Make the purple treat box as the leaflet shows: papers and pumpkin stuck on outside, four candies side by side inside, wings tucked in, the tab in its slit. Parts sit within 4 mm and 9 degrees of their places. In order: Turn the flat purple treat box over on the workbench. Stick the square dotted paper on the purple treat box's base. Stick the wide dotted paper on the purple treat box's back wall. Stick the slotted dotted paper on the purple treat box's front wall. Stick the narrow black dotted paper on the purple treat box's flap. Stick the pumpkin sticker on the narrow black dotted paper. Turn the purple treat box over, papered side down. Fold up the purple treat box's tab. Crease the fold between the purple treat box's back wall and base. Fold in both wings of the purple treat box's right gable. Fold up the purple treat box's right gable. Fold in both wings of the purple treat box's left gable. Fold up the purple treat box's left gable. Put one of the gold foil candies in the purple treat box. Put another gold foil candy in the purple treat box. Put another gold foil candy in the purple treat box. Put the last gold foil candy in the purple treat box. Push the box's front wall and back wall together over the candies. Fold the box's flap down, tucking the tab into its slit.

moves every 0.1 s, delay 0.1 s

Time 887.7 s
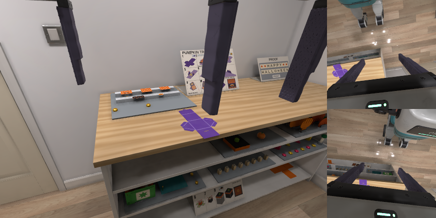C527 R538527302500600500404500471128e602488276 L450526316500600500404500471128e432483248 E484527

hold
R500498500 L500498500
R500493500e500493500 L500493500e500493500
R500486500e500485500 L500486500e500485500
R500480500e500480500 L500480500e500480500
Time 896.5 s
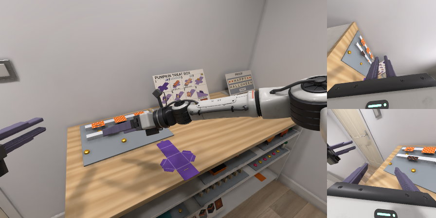C527 R460587369410539518537550578102e579534318 L411567349511514598497401515020e373554215 E484527

R499525532482525509500 L467513484497482474500
R502523532482526509500 L468512484497482473500
R505521530482526510500 L470512484498482473500
R506519529483526510500 L470512482499481474500
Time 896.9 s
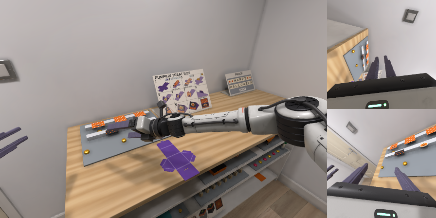C527 R460599384417536543553576538102e576548319 L396573341488519598451414511020e373557207 E484527

R509518528483527511500e498539497 L471512480501481474500
R511516526483527511500e495540496 L471512479502481474500
R515514524483526512500e496536494 L471511479502480475500
R517510520484526513500 L472510479502480475500
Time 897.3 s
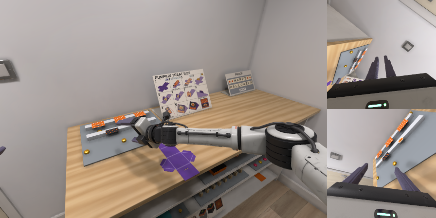C527 R465606396433538563546589496102e574563318 L383578332469524592421439490020e373556202 E484527

R518508518484526513500 L475511478503481474500
R519507517484526513500 L476509478505480475500
R521505514484525513500 L477509478506480476500
R523505511484525513500 L479508479507480476500
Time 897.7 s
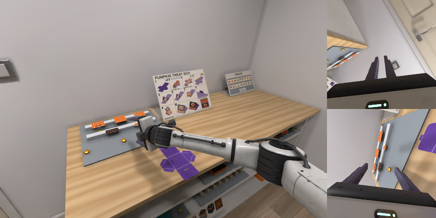C527 R473609403452545575519589460102e571572316 L373582323454533582412473461020e373555198 E484527

R524503509484525513500 L480507480508480476500
R525503506484524513500 L482506482509480476500
R527503503483524513500e497498501 L483506483510480477500
R528503501482524514500 L484505484510480477500
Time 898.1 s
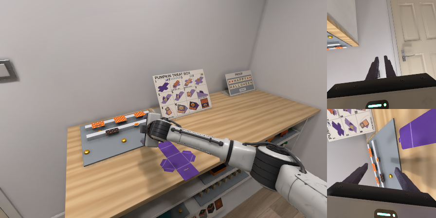C527 R484611405470557577483576437102e569573315 L365585314444541572425511435020e373553196 E484527

R528501498482523514500 L485505485511480477500
R528503495481523514500 L486504486512480478500
R529503492480522514500 L487504487512481478500
R529504488479521514500 L487505487512481478500
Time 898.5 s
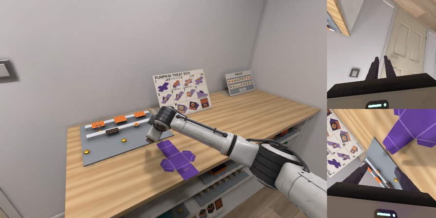C527 R497612403481572566446549432102e570573316 L358587308439549562456545422020e374552195 E484527

R529504485479520513500 L486505486513480478500
R528505482478519513500 L486505486513479479500
R527505479478519514500 L485505485513479480500
R525505479479518514500 L485505485514480480500
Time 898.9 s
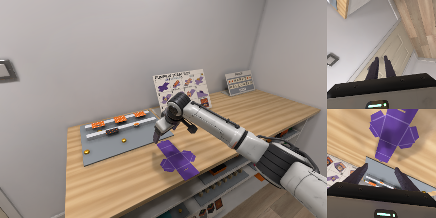C527 R509614396481587545420513442102e575573315 L352590302438557554499568427020e374550193 E484527

R516503487486511508500 L483504482514479480500
L482504479513478480500
L481505478513478481500
R499500500 L482505479513480483500
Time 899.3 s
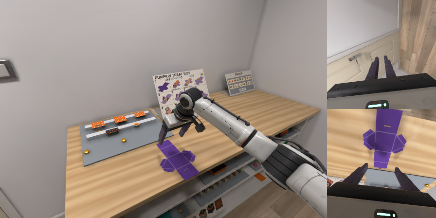C527 R513615392479591536414500449102e577573315 L346591294439564548536575445020e375546189 E484527

L490503486508487489500
L497501495
R500500500
hold
